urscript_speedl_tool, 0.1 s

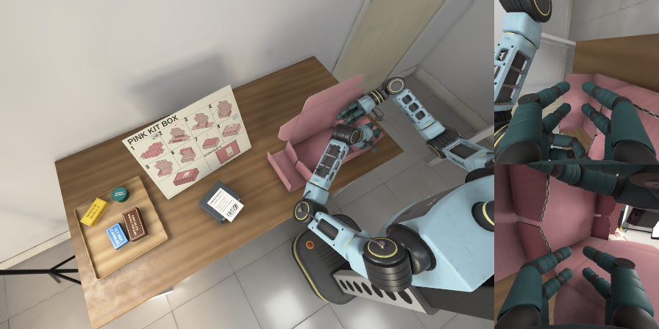R 423 797 575, -74 57 -35, -46 -81 -35, 14, tips 19 -14 130, 19 17 131, -19 17 131, -19 -14 130. L 521 794 493, 76 57 31, -43 81 -40, 16, tips 19 15 131, 19 -17 131, -19 -16 131, -19 15 131. Base. Camera 898, 1 91 42, 100 -1 0

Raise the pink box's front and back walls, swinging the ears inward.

speedl(in_tool([-0.003, -0.002, 0.002, 0.00, 0.00, 0.00]), a=5) # right
rq_move(206) # right
set_thumb([0.000, 0.000, 0.000]) # right
set_index([0.000, 0.000, 0.000]) # right
set_middle([0.000, 0.000, 0.000]) # right
set_ring([0.000, 0.000, 0.000]) # right
speedl(in_tool([-0.004, 0.001, 0.000, 0.00, 0.00, 0.00]), a=5) # left
rq_move(214) # left
set_thumb([0.000, 0.000, 0.000]) # left
set_index([0.000, 0.000, 0.000]) # left
set_middle([0.000, 0.000, 0.000]) # left
set_ring([0.000, 0.000, 0.000]) # left
set_base([0.000, 0.000, 0.00])
